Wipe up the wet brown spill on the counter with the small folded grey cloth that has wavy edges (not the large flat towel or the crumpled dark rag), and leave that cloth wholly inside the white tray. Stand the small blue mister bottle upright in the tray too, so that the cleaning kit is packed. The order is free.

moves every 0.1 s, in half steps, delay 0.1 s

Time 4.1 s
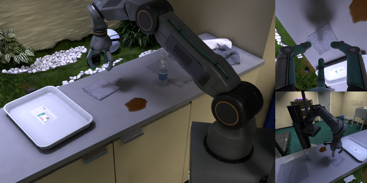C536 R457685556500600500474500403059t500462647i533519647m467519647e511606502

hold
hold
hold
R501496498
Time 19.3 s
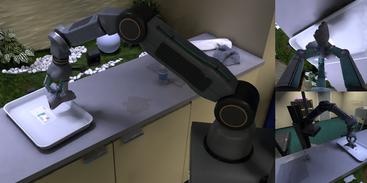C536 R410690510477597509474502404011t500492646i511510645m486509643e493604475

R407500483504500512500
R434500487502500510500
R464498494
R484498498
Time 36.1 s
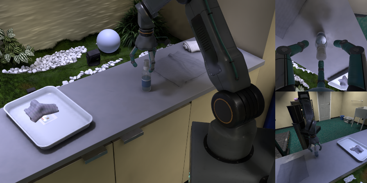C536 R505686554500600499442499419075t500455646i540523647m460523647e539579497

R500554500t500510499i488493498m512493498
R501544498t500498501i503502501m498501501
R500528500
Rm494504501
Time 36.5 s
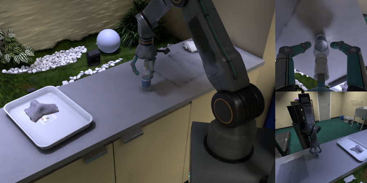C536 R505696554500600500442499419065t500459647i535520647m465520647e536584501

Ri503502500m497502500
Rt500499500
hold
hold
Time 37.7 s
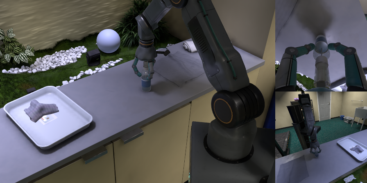C536 R505697554500600500442500419038t500473646i524514646m477513645e536584502

Rt500515494i481488491m517490492
hold
hold
R500484500m517491492
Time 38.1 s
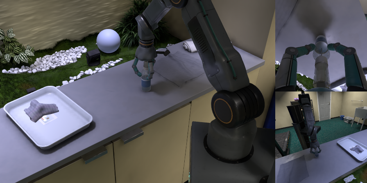C536 R505697554500600500442500419037t500474646i523514646m478512645e536584502

R500466500
R498438499
R496418494
R480404481
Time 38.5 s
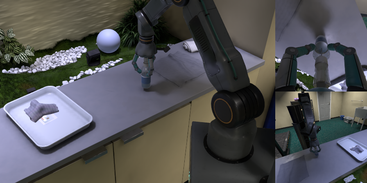C536 R505689554500600500442500419037t500474646i523514646m478512645e538581499

R461408464
R434432444
R415462428
R402488418i483488491
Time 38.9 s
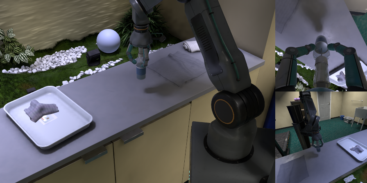C536 R497677548500600500442500419037t500474646i523514646m478512645e537576492

R397498414
R395504413500500500500
R395504413
R395504413
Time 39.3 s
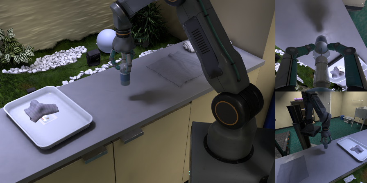C536 R480677534500600500442500419037t500474646i524514646m478512645e529576485

R395502413
R396504411
R396504411
R398504412
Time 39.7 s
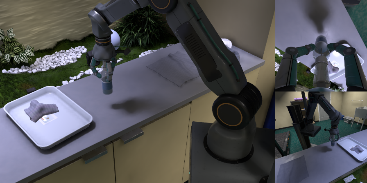C536 R462677519500600500442501419037t500474646i524514646m478512645e520578479

R397504414
R397502414
R397502414
R397502414
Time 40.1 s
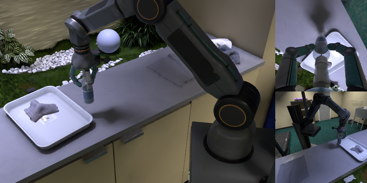C536 R444678505500600500442501419037t500474646i524514646m478512645e509584473

R399504415
R404504419
R413502427i483487491m516491493
R433500444
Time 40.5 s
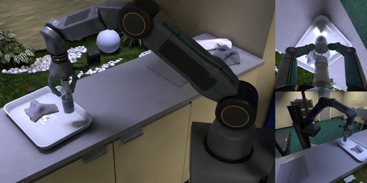C536 R426679491501600500442501419037t500474646i524514646m478512645e499592467

R453500461
R475498477
hold
R499496497
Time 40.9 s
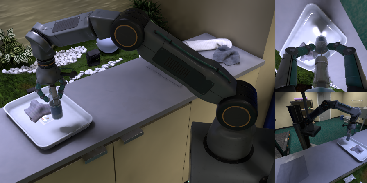C536 R418680484500600500442500419037t500474646i524513646m478512645e492600463

hold
hold
hold
hold
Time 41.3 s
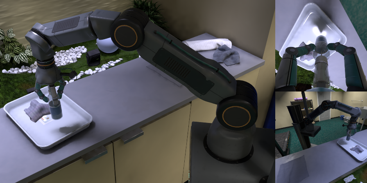C536 R418680484500600500442500419037t500474646i524513646m478512645e492600463

R504496502
hold
hold
hold
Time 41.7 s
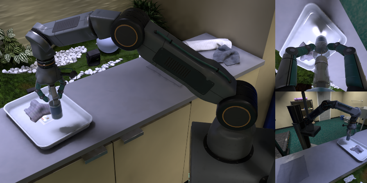C536 R418680484500600500442500419037t500474646i524513646m478512645e492599463

R502510501
R502526501
R502548501
R502560501
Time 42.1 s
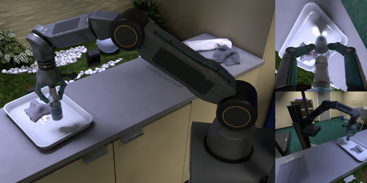C536 R418682485500600500442500419037t500474646i524513646m478512645e492600463

R502564501
R502558501
R502546501
R503534499
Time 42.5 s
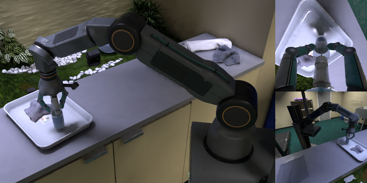C536 R418694485500600500442500419037t500474646i524513646m478512645e489604464

Ri482488491m515491493
R503506499
hold
hold
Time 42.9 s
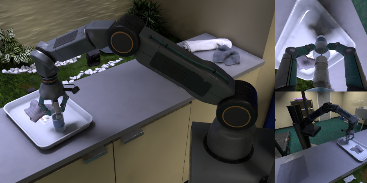C536 R418696485500600500442500419037t500474646i524513646m478512645e489605464

R502500501t500508497i491494496m508495497
Rt500500501i499500500m501500500
Rt500498500i502501500m498501500
Rt500496500i503502500m496502500
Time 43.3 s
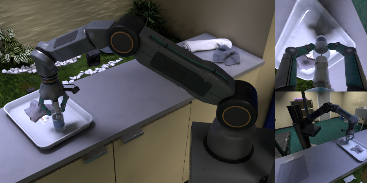C536 R418696485500600500442500419039t500472646i525514646m477513646e489605464

Rt500489499i509505500m490506500
Rt500479500i518511501m481511501
Rt500483501i514509501m484509501
Rt500490500
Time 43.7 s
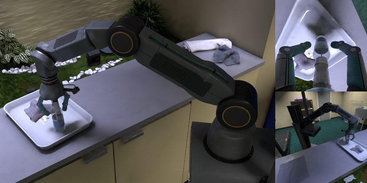C536 R418697485500600500442500419074t500454646i539522647m462522647e489605464

Rt500498500
Ri501500500m499501500
hold
hold
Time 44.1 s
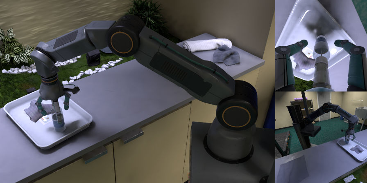C536 R418697485500600500442500419080t500452646i542524647m459524647e489605464

R502482501t500488500i510506500m490506500
R502464501t500485500i513508500m487508500
R502434501
R502412501
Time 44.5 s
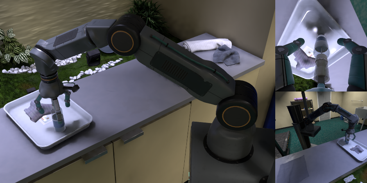C536 R418693485500600500442500419102t500440647i551529647m449529647e489604464

R501394498
R503386499
R510384498
R521388496
